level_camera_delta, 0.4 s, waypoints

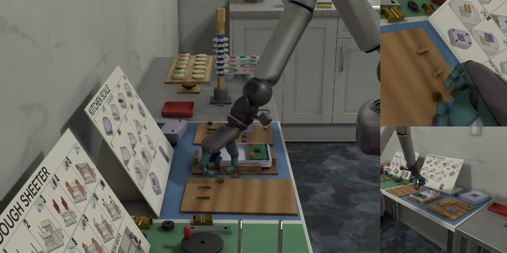R 60 617 1390, 1 100 0, -94 1 -34, 17, tips 17 25 107, 17 69 108, 7 44 74, -10 40 66, -21 39 60. Base. Camera 641, -1 33 94, 100 2 0

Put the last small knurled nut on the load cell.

R500521499500500501501t500500500i500500500m500500500r500500500l500500500
